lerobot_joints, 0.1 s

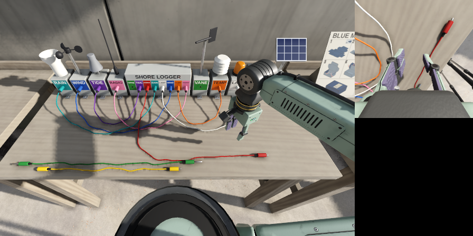R joints 95 103 -85 125 98 -87 98, 569 -217 83, 4 -8 -100, -92 -40 0, 44. Torso joints 619. Base. Head 0 50. Camera 233 0 564, 64 0 -77, 0 -100 0
{"j1.pos": 94.6, "j2.pos": 103.5, "j3.pos": -85.2, "j4.pos": 125.3, "j5.pos": 98.5, "j6.pos": -86.6, "j7.pos": 97.9, "grip.pos": 37, "t1.pos": 619.0, "forward.pos": 0.0, "left.pos": 0.0, "turn_left.pos": 0.0, "pan.pos": -0.1, "tilt.pos": 50.4}

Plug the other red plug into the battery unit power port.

{"j1.pos": 101.9, "j2.pos": 102.9, "j3.pos": -85.7, "j4.pos": 125.0, "j5.pos": 97.3, "j6.pos": -87.0, "j7.pos": 99.2, "grip.pos": 37, "t1.pos": 618.9, "forward.pos": 0.0, "left.pos": 0.0, "turn_left.pos": 0.0, "pan.pos": -0.1, "tilt.pos": 50.4}
